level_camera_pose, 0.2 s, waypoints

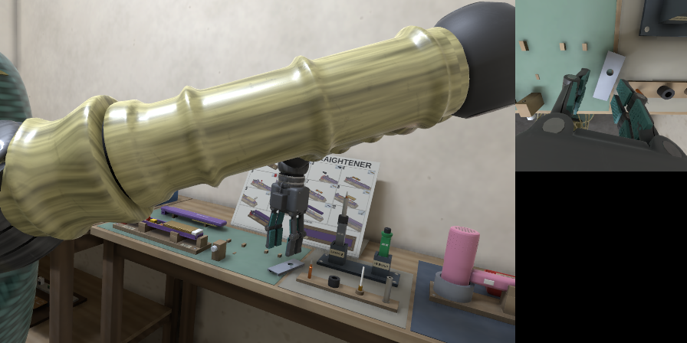R 96 304 819, 0 100 -1, 74 -1 -68, 48. Base. Camera 368, 2 16 99, 99 -10 0
R524576455500600499574499432048 B500500500

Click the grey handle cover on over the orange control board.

R527580454501600499572499431048
